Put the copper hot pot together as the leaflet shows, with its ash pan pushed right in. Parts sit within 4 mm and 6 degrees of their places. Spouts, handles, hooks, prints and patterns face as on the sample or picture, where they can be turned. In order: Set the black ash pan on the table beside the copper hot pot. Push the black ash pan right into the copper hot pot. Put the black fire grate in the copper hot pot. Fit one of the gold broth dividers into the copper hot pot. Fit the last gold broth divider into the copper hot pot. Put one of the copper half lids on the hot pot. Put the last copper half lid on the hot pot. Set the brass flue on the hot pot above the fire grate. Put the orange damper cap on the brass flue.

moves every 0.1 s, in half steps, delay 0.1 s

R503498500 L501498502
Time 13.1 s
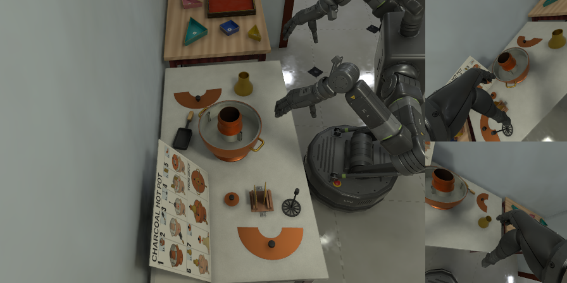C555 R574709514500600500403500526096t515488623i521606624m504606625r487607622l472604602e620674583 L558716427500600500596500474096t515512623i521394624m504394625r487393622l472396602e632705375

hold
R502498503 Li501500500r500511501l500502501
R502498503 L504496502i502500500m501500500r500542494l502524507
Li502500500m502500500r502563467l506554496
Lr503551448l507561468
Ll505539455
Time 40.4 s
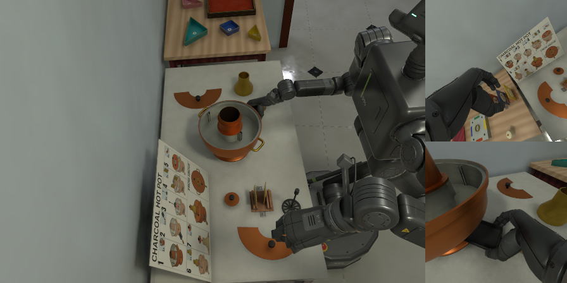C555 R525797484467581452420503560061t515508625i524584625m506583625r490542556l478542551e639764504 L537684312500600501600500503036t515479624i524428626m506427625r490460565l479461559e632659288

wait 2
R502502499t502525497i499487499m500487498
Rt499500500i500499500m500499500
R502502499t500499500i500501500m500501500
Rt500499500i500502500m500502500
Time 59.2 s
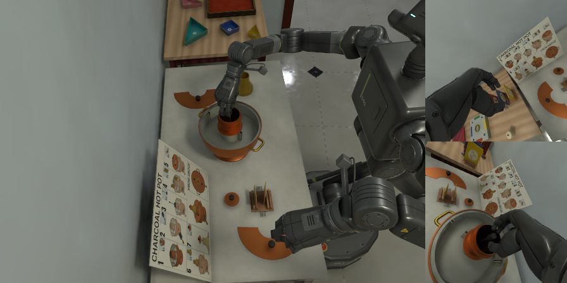C555 R502741455497600497449496414029t515525624i524569625m506568625r490540563l478539556e568719526 L536684312500600501600500503036t515479624i524428626m506427625r490460565l479461559e631659288

R512480486500510500500t500506500i500497500m501496500
R520492474500518500500t500506500m500496500
R526500462500522500500t500505500i500497500m500495500
R531506452502524499500i500497500m500496500
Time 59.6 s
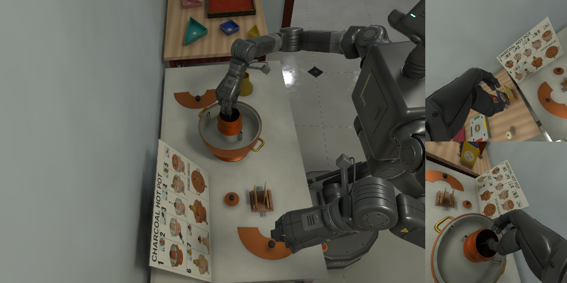C555 R505738451497600498442496418020t515531625i524566625m506565625r490540566l479539560e567719525 L536684312500600501600500503036t515479624i524428626m506427625r490460565l479461559e631659288

R537516437502526499500i500497500
R540526422500528500500i500497500
R543538412499528498500i500501500
R542544408500528497500t500506498i500499500m500498499r500500499l500500499
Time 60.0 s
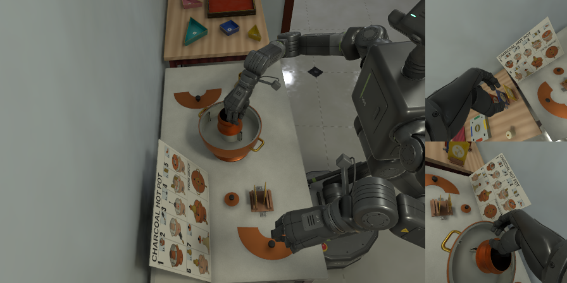C555 R513743434497600499426497433014t515533625i524563625m507561625r490540566l479539560e564724517 L537684312500600501600500503036t515479624i524428626m506427625r490460565l479461559e632659288

R539550408502530499500t500501500m500499500l501500500
R535552409500534500500t500502499i500499500l501500500
R530554412499534498500t501504499i500498500m500498500r500500499l500500499
R524552417499534498500t500498500m500501500r500500501l500500501
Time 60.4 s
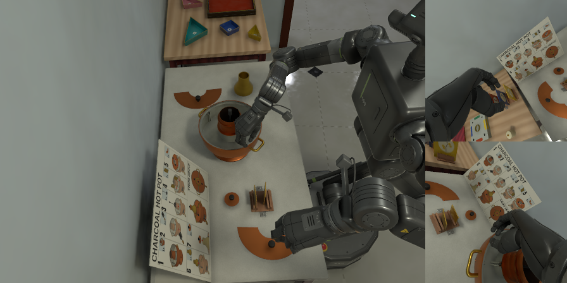C555 R520753417498600500414498449011t515535624i524562625m507560625r490540566l479539559e561733500 L536684312500600501600500503036t515479624i524428626m506427625r490460565l479461559e631659288

R518552419500536500500t500497501r500500501
R515554419500538500500l500500501
R512554422500538500500e507522400
R509554424499536498500
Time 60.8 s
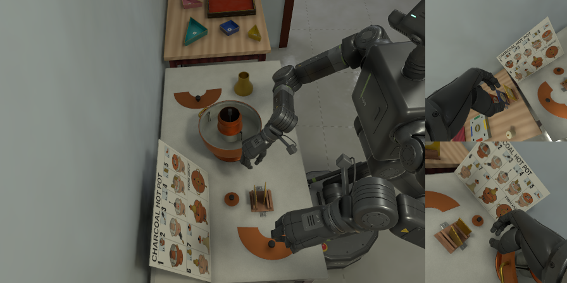C555 R523764400499600500404499472012t515533624i524561625m507561625r490540566l479539560e562740479 L536684312500600501600500503036t515479624i524428626m506427625r490460565l479461559e631659288

R506546434500530500500
R505538448500524500500e508500433
R504526466500516500500e498488456
R501514482500510500500e493486475
